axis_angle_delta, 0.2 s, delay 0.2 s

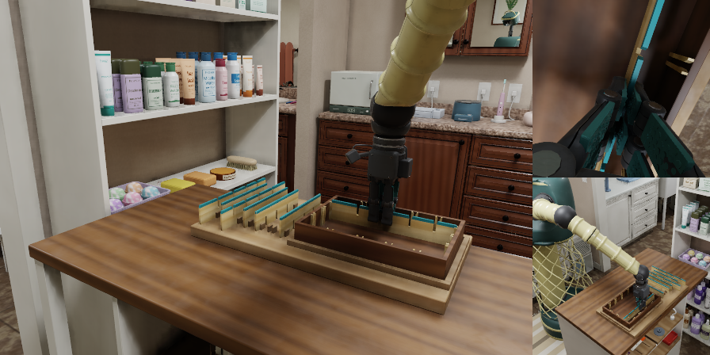R 861 -530 67, 0 0 -100, 91 -41 0, 3. Base. Camera -4 -404 396, 95 14 -28, 15 -99 1

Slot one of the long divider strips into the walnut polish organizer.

position: 0.0 -0.1 -0.3; gripper: 1.6
base: 0.0 0.0 0.0
